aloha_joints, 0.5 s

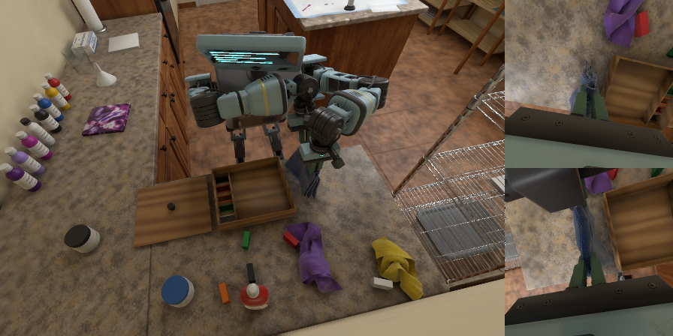R joints 150 -2 -86 90 98 -93 93, 445 96 1096, 37 1 -93, -1 -100 -1, 9. L joints 143 20 -88 78 107 -102 59, 551 94 1089, 5 0 -100, -1 -100 0, 9. Torso joints 363. Base. Camera 963 -163 1763, -57 7 -82, 19 98 -5
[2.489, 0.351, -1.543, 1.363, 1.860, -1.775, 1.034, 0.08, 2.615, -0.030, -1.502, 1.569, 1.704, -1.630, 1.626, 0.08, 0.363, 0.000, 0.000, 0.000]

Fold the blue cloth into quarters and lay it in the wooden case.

[2.492, 0.357, -1.545, 1.377, 1.852, -1.768, 1.042, 0.06, 2.615, -0.035, -1.501, 1.559, 1.712, -1.636, 1.618, 0.05, 0.363, -0.001, -0.073, 0.000]
